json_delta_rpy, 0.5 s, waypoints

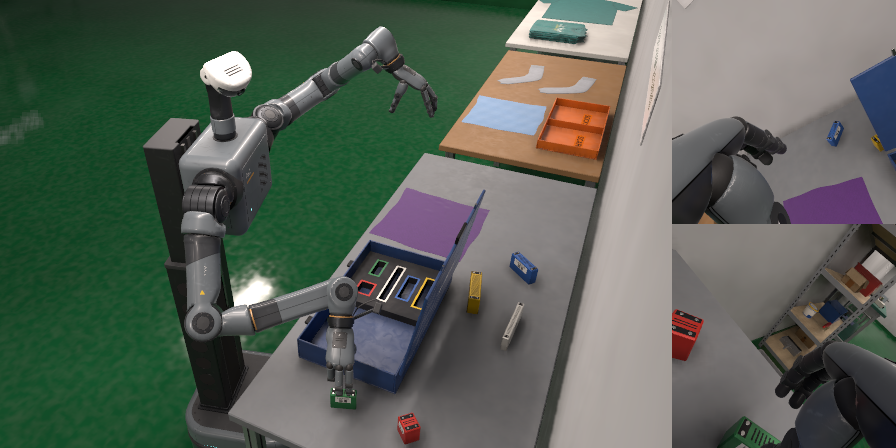R 466 -432 101, 2 -8 -100, 8 -99 8, 46, tips 17 15 123, 26 78 125, 6 78 125, -13 40 67. L 539 277 502, 0 0 -100, -100 0 0, 96, tips 17 13 122, 29 -106 123, 6 -107 125, -18 -107 121. Base. Camera 647 -1325 1237, -17 79 -59, 98 20 -2

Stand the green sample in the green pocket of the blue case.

{"right": {"position": {"x": -7.6, "y": -2.0, "z": -43.7}, "rotation": {"roll": 0.0, "pitch": 0.0, "yaw": 0.1}, "grip": 0.35, "thumb": {"thumb_x": 0.0, "thumb_y": 10.8, "thumb_z": -0.9}, "index": {"index_x": -0.8, "index_y": -7.5, "index_z": -0.5}, "middle": {"middle_x": 0.0, "middle_y": -6.7, "middle_z": -1.0}, "ring": {"ring_x": 0.0, "ring_y": 0.0, "ring_z": -1.8}}}
